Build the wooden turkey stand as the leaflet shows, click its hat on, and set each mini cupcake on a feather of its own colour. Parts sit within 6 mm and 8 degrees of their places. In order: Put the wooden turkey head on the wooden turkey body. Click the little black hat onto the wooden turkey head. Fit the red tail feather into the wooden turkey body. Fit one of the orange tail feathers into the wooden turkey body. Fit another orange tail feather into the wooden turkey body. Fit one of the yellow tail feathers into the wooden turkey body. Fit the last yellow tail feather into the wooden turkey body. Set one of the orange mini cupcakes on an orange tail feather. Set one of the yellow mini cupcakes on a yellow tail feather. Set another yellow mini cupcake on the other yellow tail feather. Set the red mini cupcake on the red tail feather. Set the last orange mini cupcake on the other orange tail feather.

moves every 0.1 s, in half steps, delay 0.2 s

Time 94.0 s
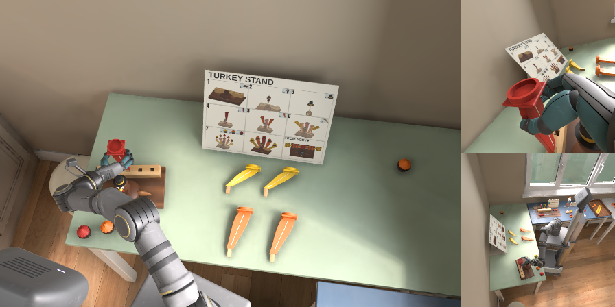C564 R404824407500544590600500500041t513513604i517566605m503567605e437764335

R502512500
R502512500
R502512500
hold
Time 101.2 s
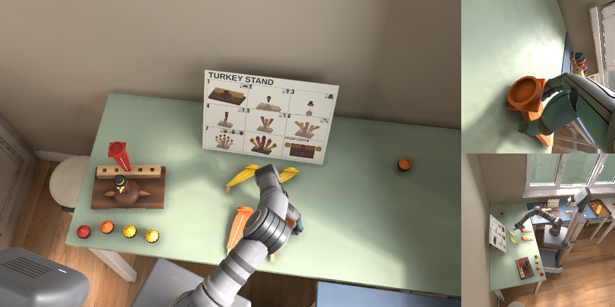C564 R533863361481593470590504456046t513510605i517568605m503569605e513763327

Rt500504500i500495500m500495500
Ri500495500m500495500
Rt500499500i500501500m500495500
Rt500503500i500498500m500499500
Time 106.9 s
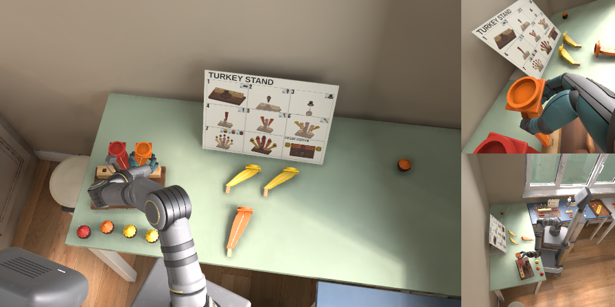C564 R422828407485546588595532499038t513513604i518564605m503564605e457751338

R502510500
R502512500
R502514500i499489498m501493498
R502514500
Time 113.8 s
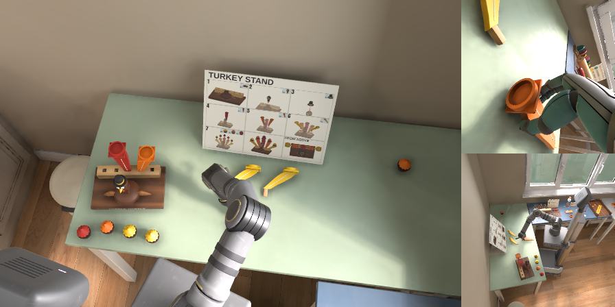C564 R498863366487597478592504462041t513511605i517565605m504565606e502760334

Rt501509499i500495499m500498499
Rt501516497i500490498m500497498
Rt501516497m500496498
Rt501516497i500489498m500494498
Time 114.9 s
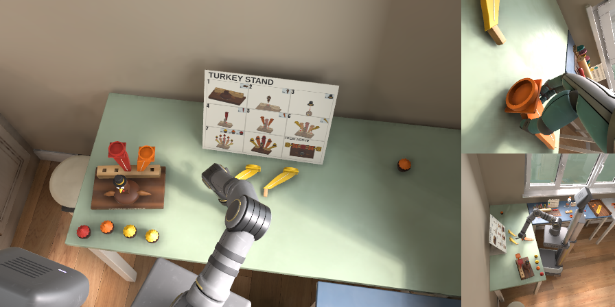C564 R499862366487597478592504462038t513513604i518564605m504564605e502758333

R502414500
R500422498
R500446498
hold
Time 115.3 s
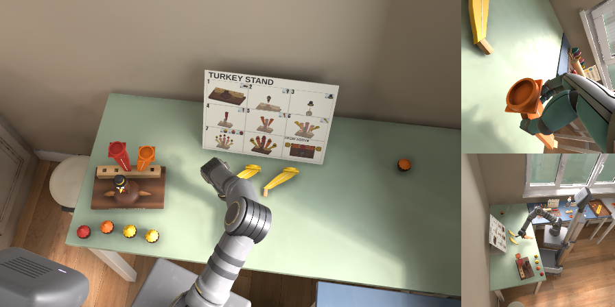C564 R499849366487597479592504462038t513513604i518564605m504564605e502749329

hold
hold
hold
B502500503
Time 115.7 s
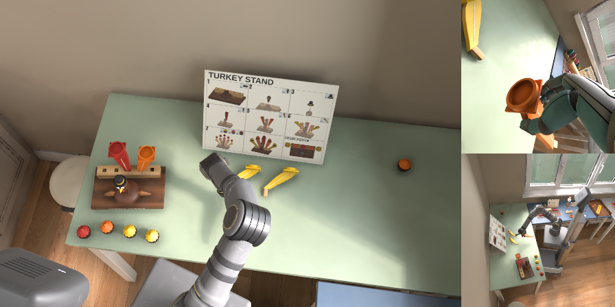C564 R498844366487597478592504462038t513513604i518564605m504564605e501747327

B508502512
R502500502 B518504525
B528506539
B536508551
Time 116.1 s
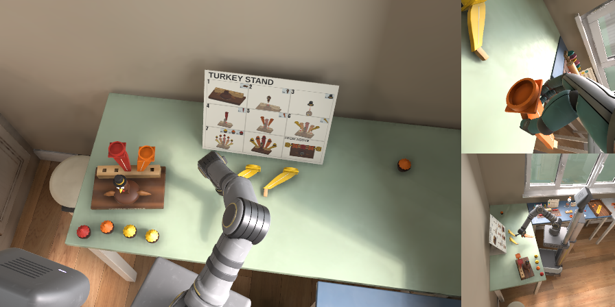C564 R496844370487597478594504465038t513513604i518564605m504564605e500747332

B543510561
B548511570
B552513576
B554514579
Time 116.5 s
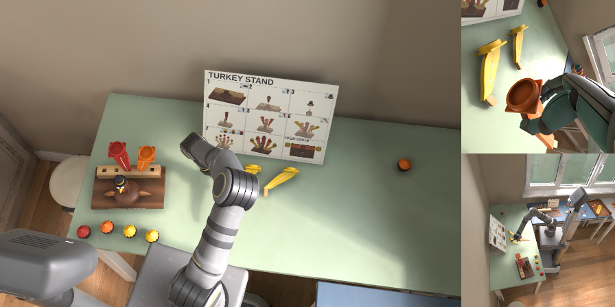C564 R479844395492597476599504484038t513513604i518564605m504564605e492747354

B555514579
B554513577
B550512572
B545511565
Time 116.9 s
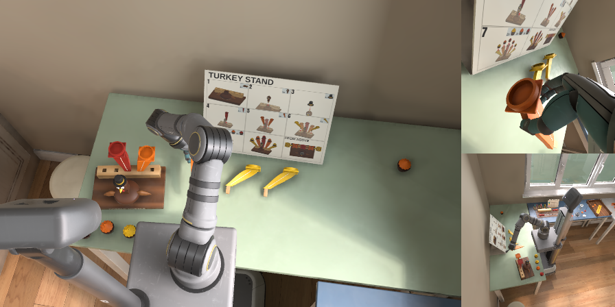C564 R457844415497597475600504504038t513513604i518564605m504564605e476747381

B539509556
B531507545
B522505532
B513503518
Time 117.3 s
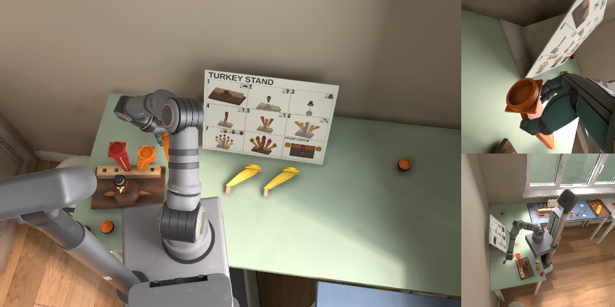C564 R436844429501597474598504520038t513513604i518564605m504564605e460747398

hold
hold
hold
hold
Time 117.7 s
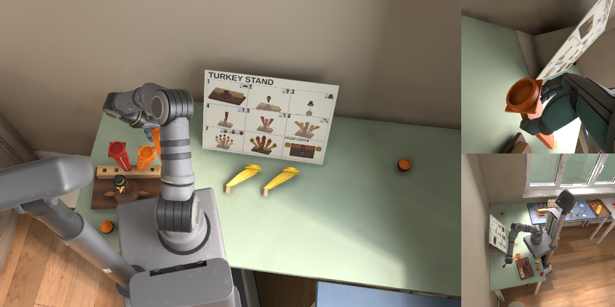C564 R431844431502597475597504523038t513513604i518564605m504564605e457747401

hold
R491494507507492509500
R482488515515484518500
R475484522522476527500
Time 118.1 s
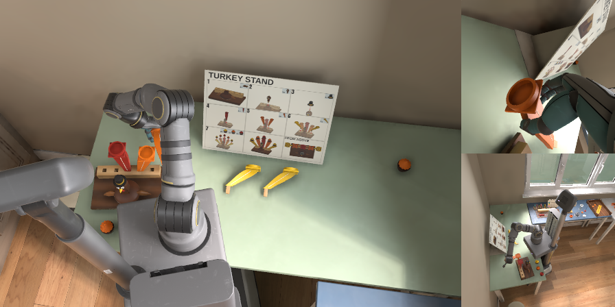C564 R431844432500597476597506525038t513513604i518564605m504564605e457747401

R471482524522472529500
R469482524524470531500
R469480524522468531500
R469480522522468531500
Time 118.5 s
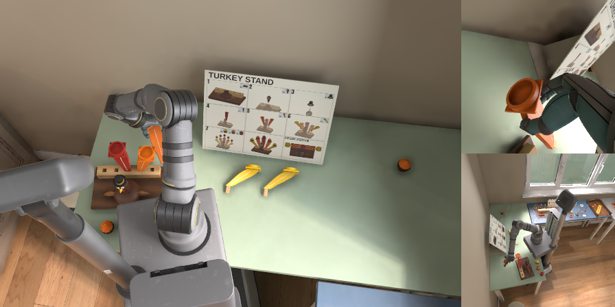C564 R426842435489598486591515539038t513513604i518564605m504564605e460741397

R468480520522466531500
R466480519522466531500
R466480515520466532500
R465480513518466532500
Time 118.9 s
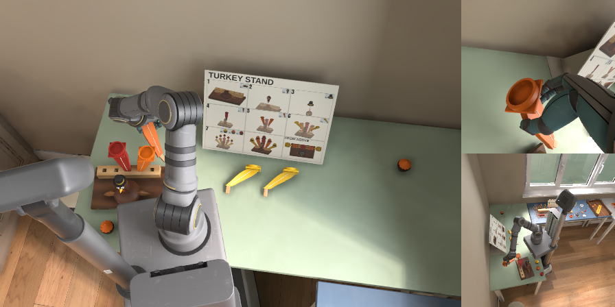C564 R420839439474596496578524557038t513513604i518564605m504564605e464736392

R465478509518464530500
R465478507516462528500
R464478501516460528500
R463478497514458526500
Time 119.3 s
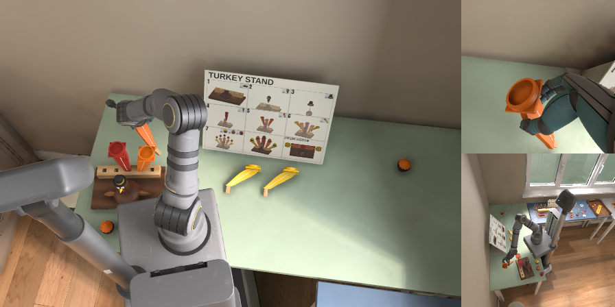C564 R413835441457590498558529576038t513513604i518564605m504564605e467732388

R463480495512458527500
R463480493509458525500
R460482489509458525500e526504499
R460482487507456523500e529508502
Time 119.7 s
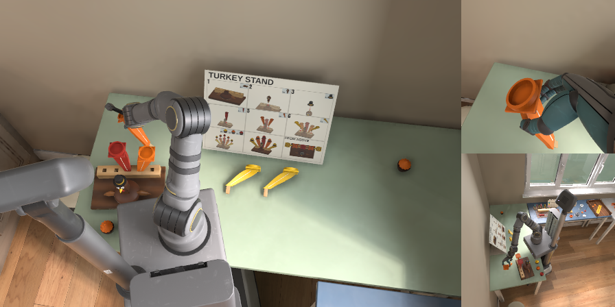C564 R406831440445583492534531589038t513513604i518564605m504564605e469731385

R459482483507456523500e529512506
R459484481505454522500e521512507
R459484479503454522500e507508507
R459486477503454522500e486500504
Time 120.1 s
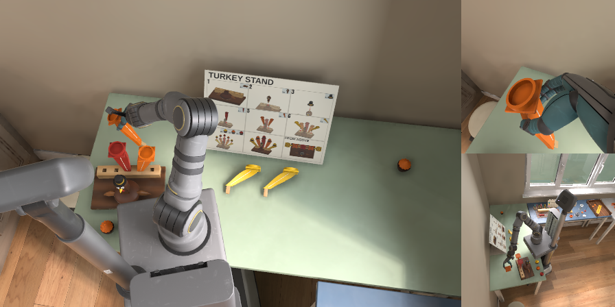C564 R400829437439577482510530595038t513513604i518564605m504564605e473732386

R461486477503454522500e472496504
R462486475501454520500e467496507
R462488473498454516500e469502512
R464490473496452517500
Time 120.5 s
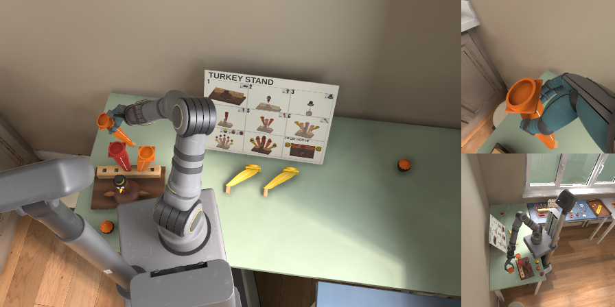C564 R392826432437570465479528594038t513513604i518564605m504564605e470732386

R464490473496452515500
R466490472496452515500
R468490470494452513500
R470492470492452513500
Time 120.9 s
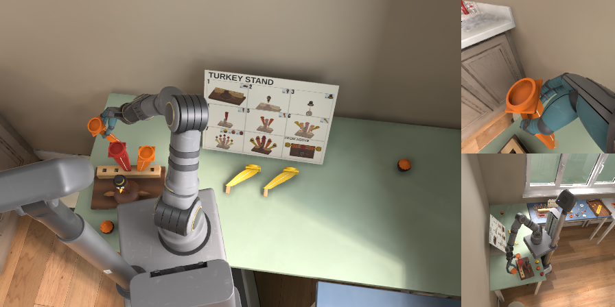C564 R387825428442564450455527585038t513513604i518564605m504564605e467734390

R472492471491452511500
R474492473491452509500
R476492473489452508500
R478492475487452508500
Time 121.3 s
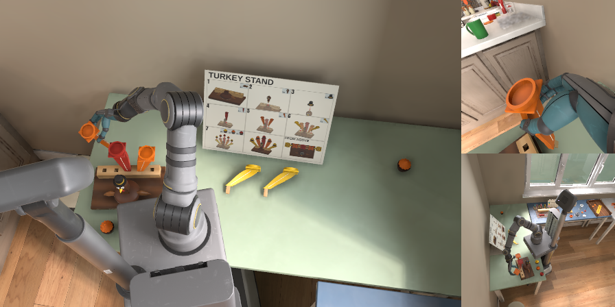C564 R383823422454558433433526569038t513513604i518564605m504564605e463738394

R481490476487452506500
R485488478484452504500
R489488479484452502500
R491488479482454500500
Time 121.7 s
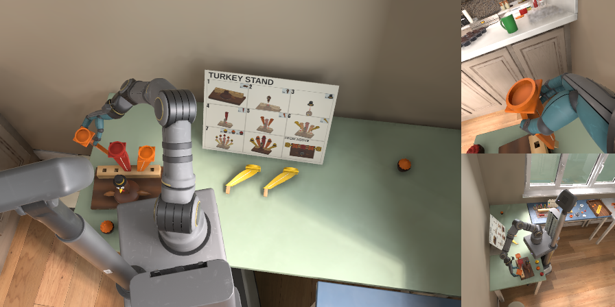C564 R380822418473552419416528546038t513513604i518564605m504564605e458744399

R495490480482454500500
R501496476482454498500
R508506471482454498500
R517522463484462498500
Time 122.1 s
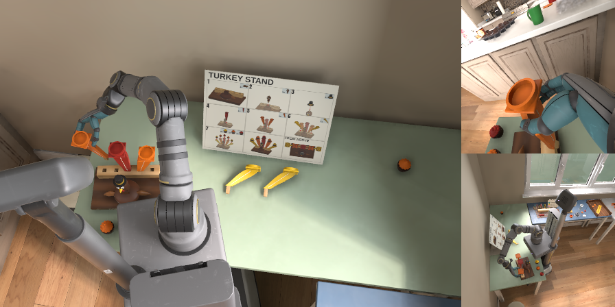C564 R379820414495543410407531520038t513513604i518564605m504564605e451751403

R525534460488472500500
R522530471494484501500
hold
R507506495
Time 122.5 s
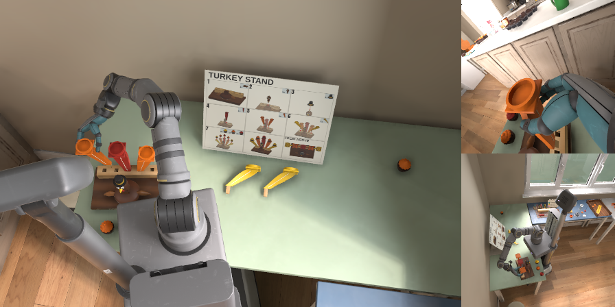C564 R383824408512536407405532500038t513513604i518564605m504564605e448757406

hold
hold
hold
R502500502
R506500503
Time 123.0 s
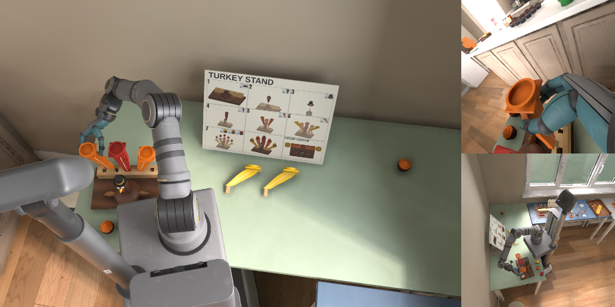C564 R384825407513536408405532499038t513513604i518564605m504564605e448757406

R511502507500502500500
R513504506
R513506506
R508508503
R506508501
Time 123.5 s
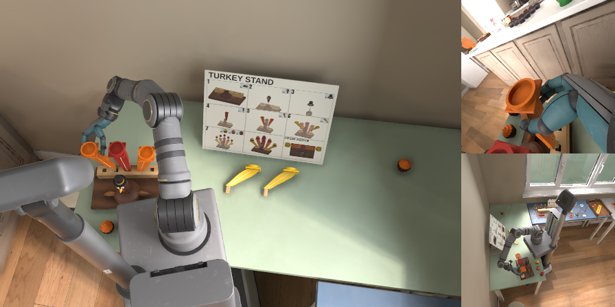C564 R385826408512536407405532500038t513513604i518564605m504564605e449758406

R502508500
R502506500
R500504500
R502504500
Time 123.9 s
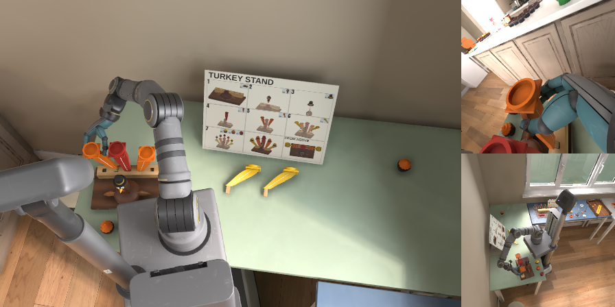C564 R386827408512536407405532500038t513513604i518564605m504564605e449759406

R500504500
R502504500
R500504502
R502506502
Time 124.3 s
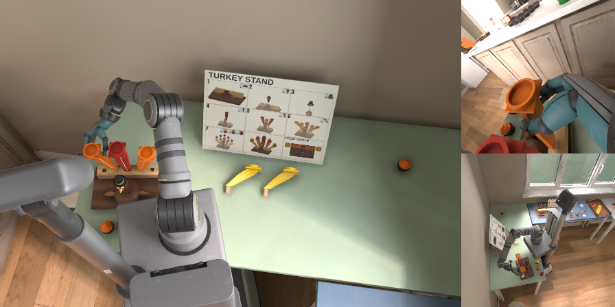C564 R386828408512536407405532500038t513513604i518564605m504564605e449759407

R502508502
R502512500
R502512500
R500514500
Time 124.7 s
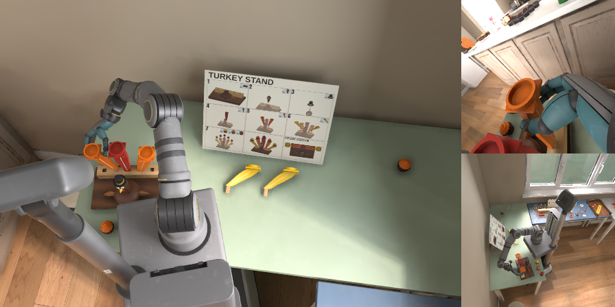C564 R386830409512536407405532500038t513513604i518564605m504564605e449760407

R500512500
R502512500
R502512500
R502514500
